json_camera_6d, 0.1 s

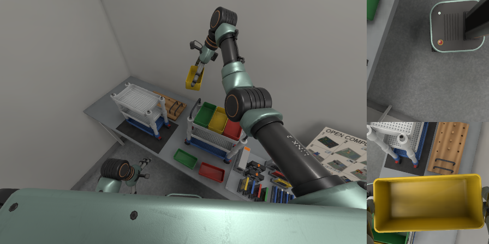R 64 -244 625, -33 47 82, 23 -80 56, 126, tips 0 -82 141, 12 80 143, -12 82 142. L -206 297 635, 16 55 82, -16 84 -52, 126, tips 0 102 126, 12 -102 129, -12 -101 130. Base. Head 3 55. Camera 827, 0 -57 -82
{"right": {"position": [0.064, -0.244, 0.625], "rotation": [-0.916, -0.368, -0.158, 0.225, -0.800, 0.556], "gripper": 0.126, "thumb": [0.000, -0.082, 0.141], "index": [0.012, 0.080, 0.143], "middle": [-0.012, 0.082, 0.142]}, "left": {"position": [-0.206, 0.297, 0.635], "rotation": [0.973, 0.046, -0.224, -0.160, 0.837, -0.523], "gripper": 0.126, "thumb": [0.000, 0.102, 0.126], "index": [0.012, -0.102, 0.129], "middle": [-0.012, -0.101, 0.130]}, "base": [0.000, 0.000, 0.000], "head": [0.053, 0.960]}

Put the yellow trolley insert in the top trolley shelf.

{"right": {"position": [0.062, -0.244, 0.625], "rotation": [-0.917, -0.367, -0.157, 0.225, -0.800, 0.556], "gripper": 0.126, "thumb": [0.000, -0.073, 0.146], "index": [0.012, 0.074, 0.145], "middle": [-0.012, 0.074, 0.145]}, "left": {"position": [-0.208, 0.297, 0.635], "rotation": [0.973, 0.045, -0.226, -0.160, 0.837, -0.523], "gripper": 0.126, "thumb": [0.000, 0.101, 0.126], "index": [0.012, -0.102, 0.129], "middle": [-0.012, -0.101, 0.129]}, "base": [-0.007, 0.055, -0.030], "head": [0.054, 0.960]}
